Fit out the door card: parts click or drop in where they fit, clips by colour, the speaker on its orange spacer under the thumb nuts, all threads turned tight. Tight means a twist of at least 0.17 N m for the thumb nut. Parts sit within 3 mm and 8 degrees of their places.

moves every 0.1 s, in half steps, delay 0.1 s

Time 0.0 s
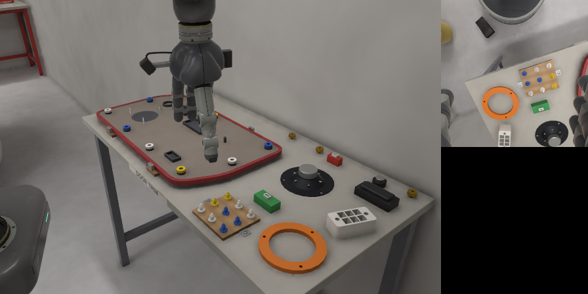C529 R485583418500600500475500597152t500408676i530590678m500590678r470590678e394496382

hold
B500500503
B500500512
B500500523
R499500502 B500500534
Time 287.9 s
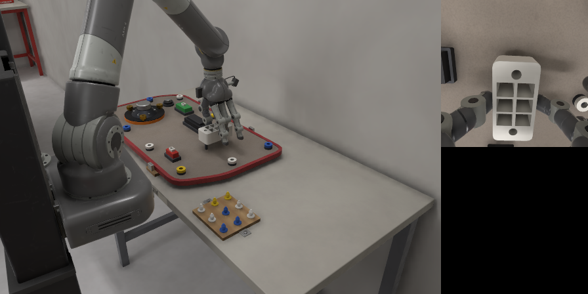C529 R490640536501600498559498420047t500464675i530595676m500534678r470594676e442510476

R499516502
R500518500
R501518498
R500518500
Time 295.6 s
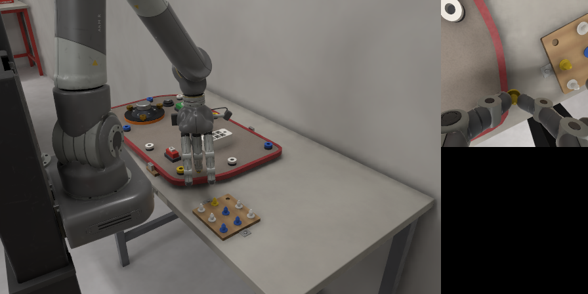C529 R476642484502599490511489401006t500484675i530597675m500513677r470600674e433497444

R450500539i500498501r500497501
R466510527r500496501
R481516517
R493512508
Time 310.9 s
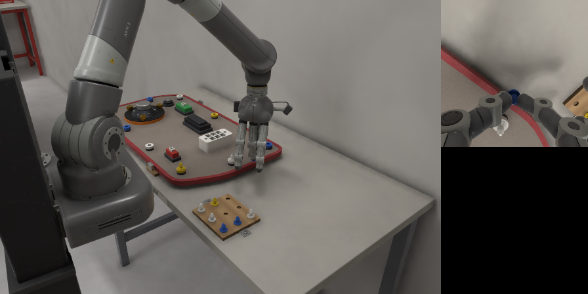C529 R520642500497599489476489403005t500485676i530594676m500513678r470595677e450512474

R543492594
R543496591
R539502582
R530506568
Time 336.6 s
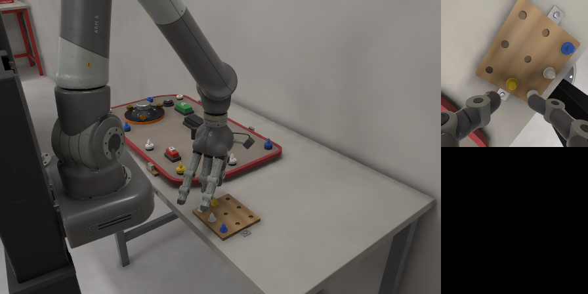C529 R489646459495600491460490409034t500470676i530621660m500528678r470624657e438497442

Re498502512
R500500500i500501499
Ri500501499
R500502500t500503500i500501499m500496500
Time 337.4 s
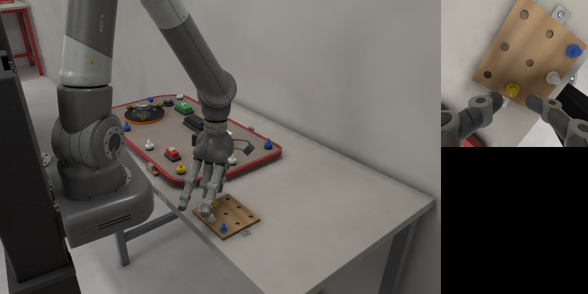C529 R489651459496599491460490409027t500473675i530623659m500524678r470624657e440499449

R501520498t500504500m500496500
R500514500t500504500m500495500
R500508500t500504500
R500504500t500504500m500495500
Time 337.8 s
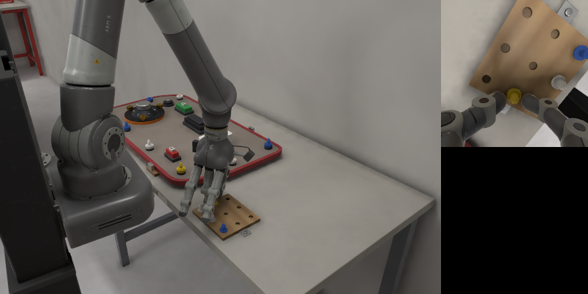C529 R489655459496599491460490409017t500478675i530623659m500518678r470624657e443501454

R500502500t500504500m500495500
Rt500504500m500495500
Rt500504500m500495500
Rt500499500m500499499
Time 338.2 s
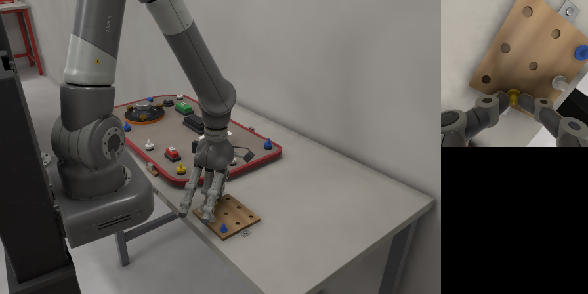C529 R489655459496600491460490409009t500482676i530623659m500514678r470624657e443501454

Rt500503499i500500499m500493497r500498502
Rt500507497i500497503m500487494r500493505
Rt500510496i500493506m500485493r500493506
R500498500i500492506m500486494r500492506
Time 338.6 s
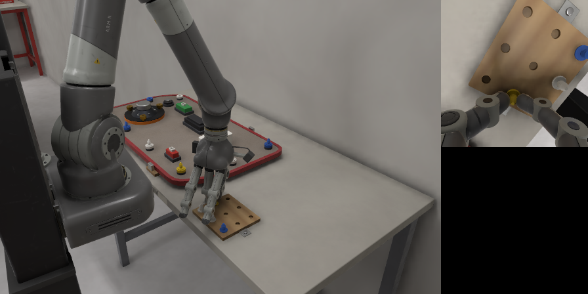C529 R489655459496600491460490409006t500482675i530620662m500512677r470620660e443501454

R500486500t500510496i500492506m500486494r500492506
R501470503i500493505r500492506
R500452509498498499500i500493505r500492505
R499440522498496499500i500494504r500492505
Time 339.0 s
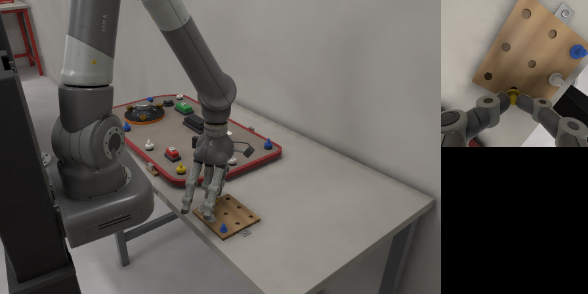C529 R489650459496600491460490409006t500483675i530611668m500512677r470611667e441500451

R497440549500490500500r500492505
R500448573500486500500i500499500r500492505
R499462591499484502500i500499500r500492504
R498478600499482502500i500498501r500493503
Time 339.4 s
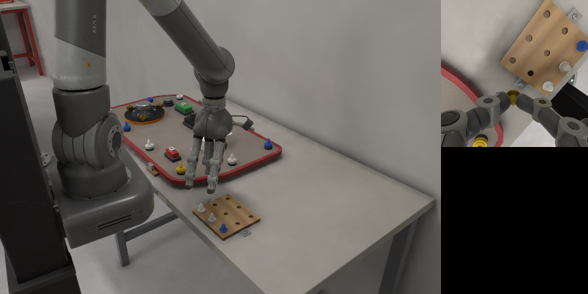C529 R489638472498600491468491406006t500483675i530606671m500512677r470602673e435497441

R499492603500480500500i500495503r500495502
R498498605502480501500
R496500604502482501500
R497500602502482501500
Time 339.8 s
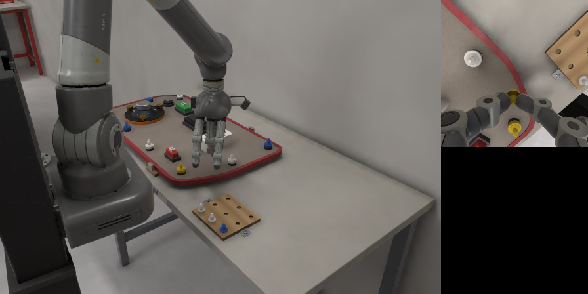C529 R489636495499599490482490402006t500483675i530601674m500512677r470596675e435499453

R497500602502480501500
R499500603502480501500
R499500603503482499500
R499500603503482499500
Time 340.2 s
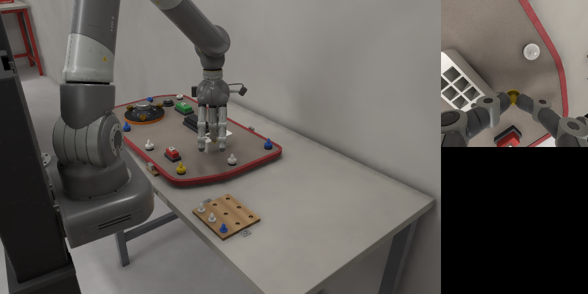C529 R489636518500599489497489401006t500483675i530601674m500512677r470596675e436505467

R497500602502480501500
R498502600502480501500
R500502601503482499500
R499500603503482499500
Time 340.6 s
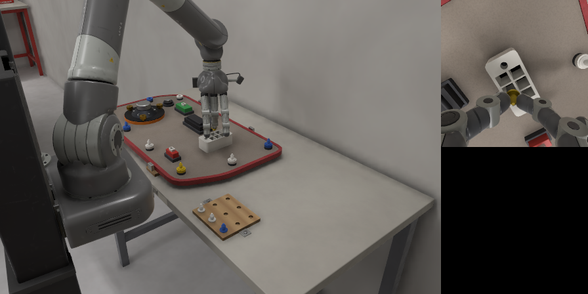C529 R488636541501599489512489401006t500483675i530601674m500512677r470596675e437513481

R497500602501480498500
R500500601501480498500
R497500602502482501500
R500502601502482501500
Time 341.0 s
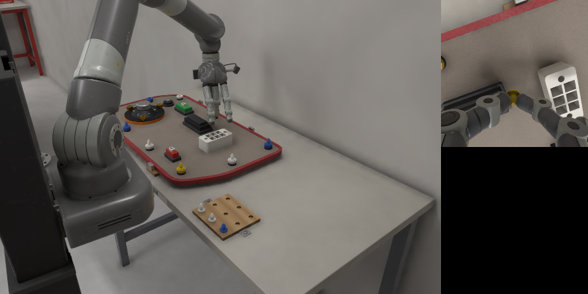C529 R488636564503599489526489404006t500483675i530601674m500512677r470596675e439523494

R500506601503482499500
R500512597503482499500
R499520582502484501500
R500526564502488501500
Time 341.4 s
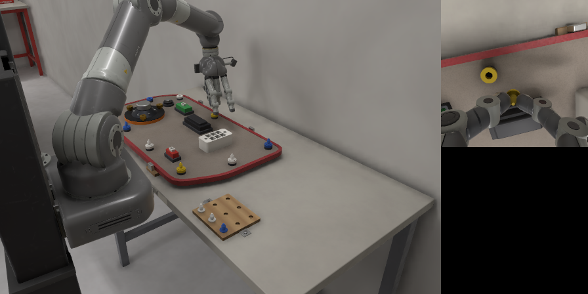C529 R488638586504599490539489409006t500483675i530601674m500512677r470596675e442540507

R501528542503492499500
R503526520503496499500
R501516507
hold
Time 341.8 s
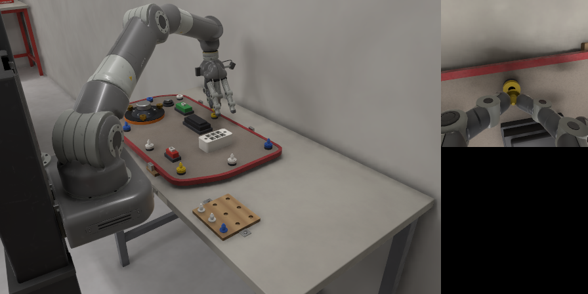C529 R488644594504599490544489411006t500483675i530601674m500512677r470596675e445552513

hold
hold
R502504497509500505500t500515494i500501499m500478490r500501500
R503508495514500508500t500521490m500469483
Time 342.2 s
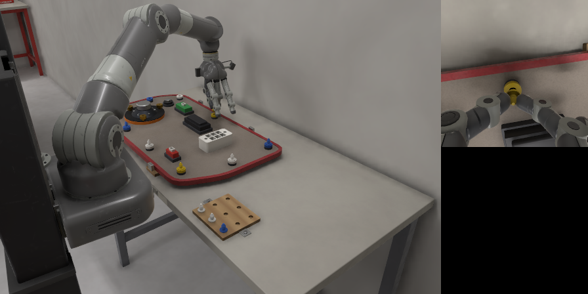C529 R488644595504600492544491411006t500483675i530601674m500512677r470596676e445552513

R504510493t500522490i500499500m500468483r500499500
R502516497503500502500i500497501
R499520502i500496502m500468482
R500518500i500496502
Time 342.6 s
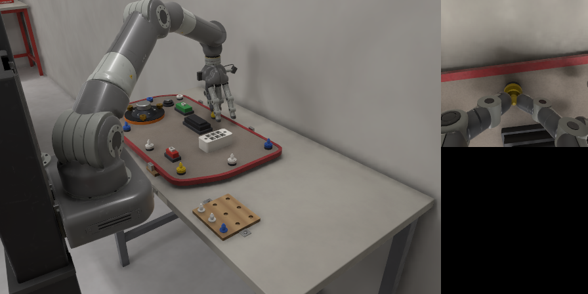C529 R488647594501600497545497410004t500484675i530599675m500512677r470595676e447548511

R500516500
R500522500
R500522500
R500518500
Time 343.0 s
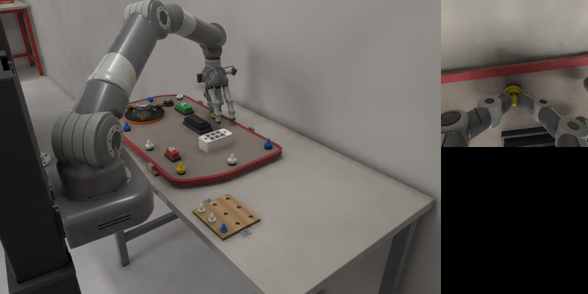C529 R488649594501600498544498410004t500485674i530596676m500512677r470595676e447549511

R500504500
R500492500
R501490498
hold
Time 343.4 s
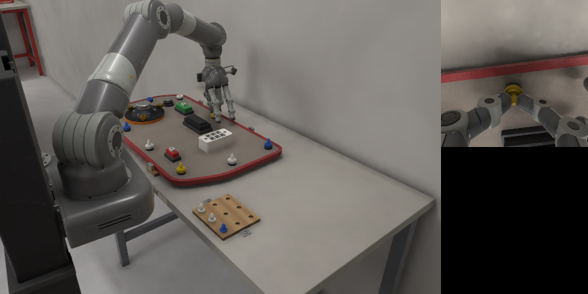C529 R488648594501600497544497410004t500484675i530596676m500512677r470595676e447549511

hold
R502494501t500516493i500499500m500475487r500500501
R502496501t500506498m500491497r500500501
Rt500499500i500501500m500501500r500499500
R501492498t500498500i500501500m500502500r500499500
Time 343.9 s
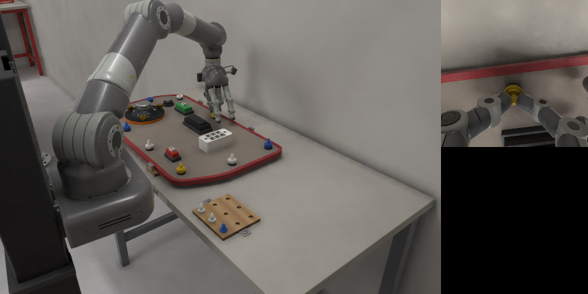C529 R488648594501600497544497410006t500483675i530595676m500512678r470595676e447549511

R501480498t500497499m500503499
R499468493t500496499m500503499
R499462474500502500500t500488500i500514492m500513500r500515492
R500460452497504501500t500490501i500520487m500512501r500520489
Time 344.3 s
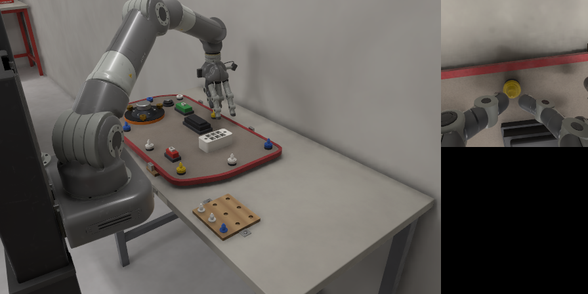C529 R488643593501600498544498410013t500480675i530596676m500516677r470595676e446546510

R500464427496508502500i500520487
R501476409496510502500i500516489r500514490
R502488400496510502500i500510492m500502500r500512491
R499494396496510502500t500499500i500506495
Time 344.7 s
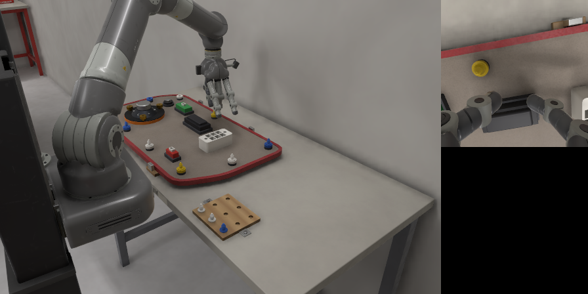C529 R488636575499600496539497408032t500471676i530620661m500527678r470616663e444531500

R499498396495510504500t500499500i500503497r500506495
R502498395495510504500i500502498
R504500396496510502500
R501500397496510502500
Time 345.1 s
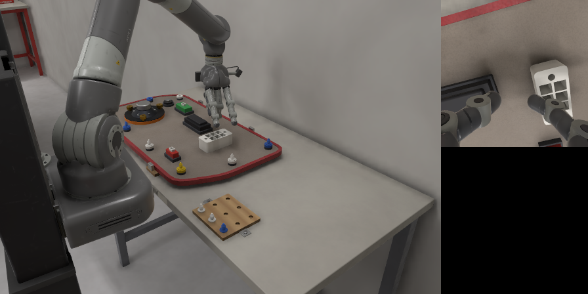C529 R488636552497600495531496405034t500471676i530624657m500528678r470624657e441518487

R499500396495510504500
R502500395495510504500
R501500397495510504500
R501498397495510504500
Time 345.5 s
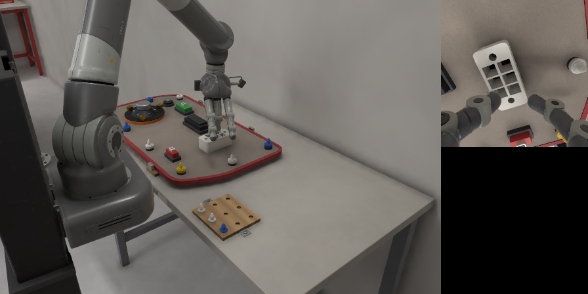C529 R488636529494600494524496403034t500470676i530624657m500528678r470624657e440509474

R503500398496510502500
R501500397496510502500
R502500395495510504500
R501500397495510504500
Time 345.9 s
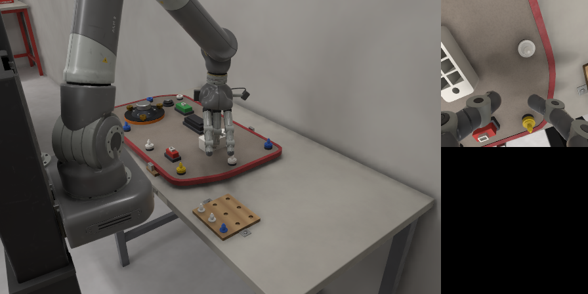C529 R488636505491599493516495401034t500470676i530624657m500528678r470624657e439503461

R501500397496510502500
R501498397496510502500
R502498395495510504500
R503500398495510504500
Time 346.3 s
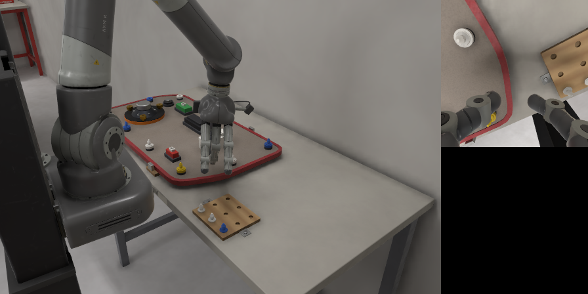C529 R488636482488599492508493401034t500470676i530624657m500528678r470624657e438499449

R503502398496508502500
R501504397496510502500
R503512398496510502500
R503520405496510502500
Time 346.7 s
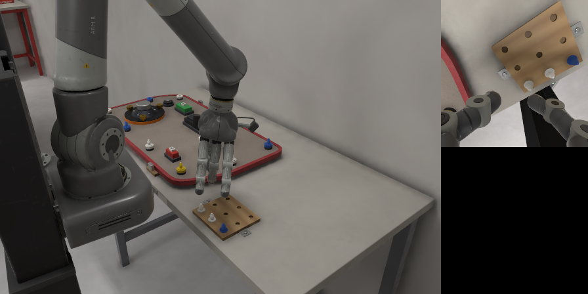C529 R488637459485598492501492400034t500470676i530624657m500528678r470624657e437497438

R503532421496508502500
R501540441496506502500
R502540464
R503534483
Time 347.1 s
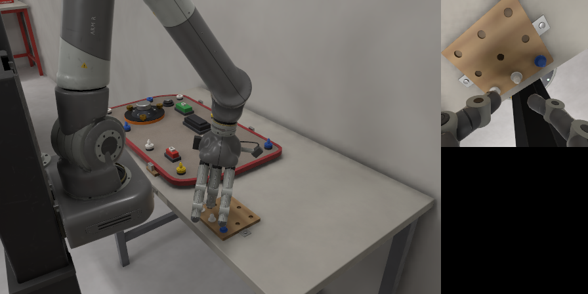C529 R488644443482598492496491400034t500470676i530624657m500528678r470624657e441497438

R500518496
R500504500
R500500500500500500500
hold
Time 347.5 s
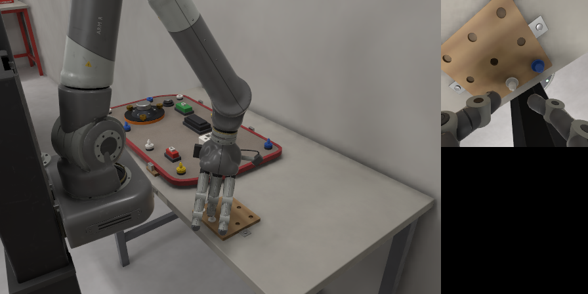C529 R488648442482598491496490401034t500470676i530624657m500528678r470624657e444499443

hold
R500510500t500504500m500496500
R500520500
R502524501t500504500m500496500
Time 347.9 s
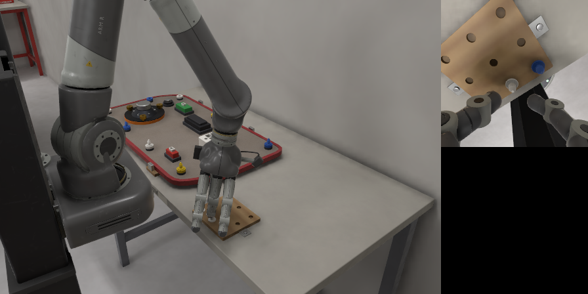C529 R488649442482598491496490401031t500472676i530624657m500526678r470624657e445499444

R500524500t500504500m500496500
R501520498t500504500m500496500
R500514500t500504500m500496500
R500508500t500504500m500496500
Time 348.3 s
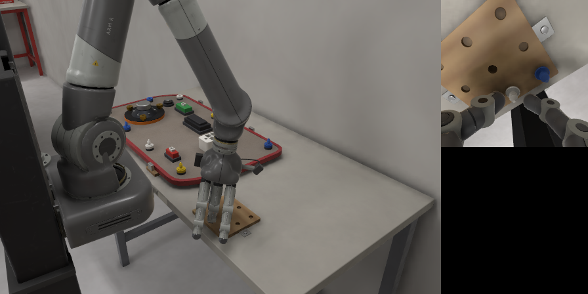C529 R488654442482598491496490401022t500476676i530624657m500521678r470624657e450501449

R500504500t500504500m500496500
R500502500t500504500m500496500
Rt500504500m500495500
Rt500504500m500496500
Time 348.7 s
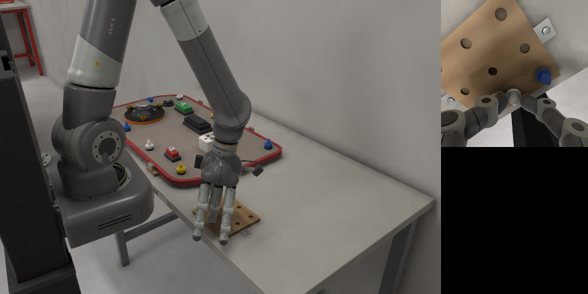C529 R488655442482598491496490401013t500481675i530624657m500517678r470624657e451502450

Rt500504500m500495500
Rt500501500m500499500
Rt500502499i500499501m500494498r500499501
Rt500506497i500495504m500489495r500494505
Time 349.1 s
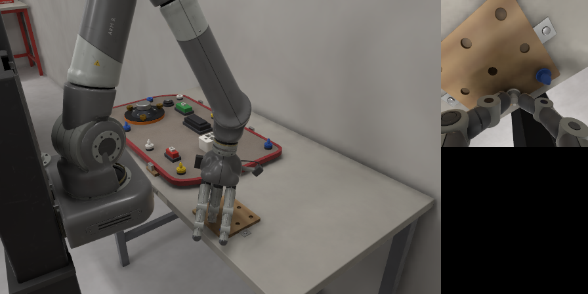C529 R488655442482598491496490401008t500483676i530624657m500514678r470624657e451502450

R500498500t500509496i500493506m500484493r500493506
R500484500t500509496i500492506r500492506
R499466502t500510497i500492506r500492506
R493446508500496500500i500492506r500492506
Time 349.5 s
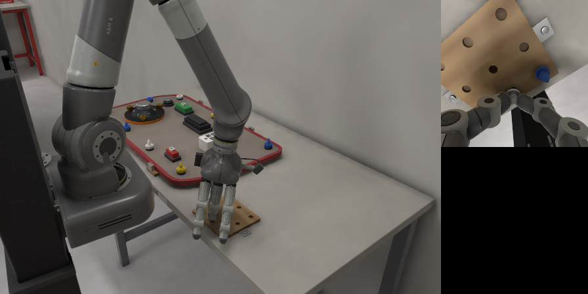C529 R488652442482598491496490401005t500484675i530617663m500512677r470617663e450501448

R487434518500490500500i500492505r500492505
R475432536500480500500t500509496i500492505r500492505
R464436555499470502500i500492505r500492505
R458454566499466502500i500492504r500492505
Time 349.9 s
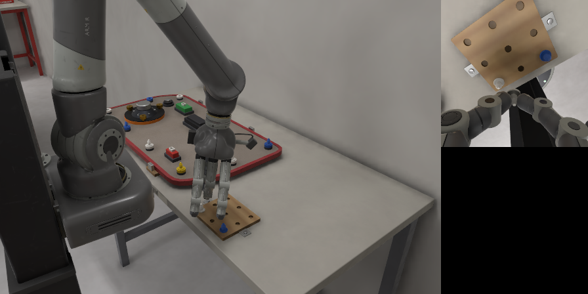C529 R484638448484598490507491401005t500484675i530607669m500513677r470607670e436496434

R456472569499464502500i500492504r500492505
R453486570499462502500i500493504r500492504
R453494570499462502500
R453498570501464503500i500495503
